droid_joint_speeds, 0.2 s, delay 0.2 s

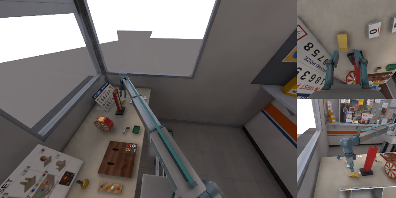R joints -32 89 284 278 13 -99 -128, 858 561 851, -27 10 -96, -33 -94 -1, 45. Torso joints 601. Camera 38 179 1597, 73 8 -68, 11 -99 0

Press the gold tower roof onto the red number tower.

[0.00, 0.00, 0.000, 0.000, 0.00, 0.00, 0.00, 0.53, 0.000]
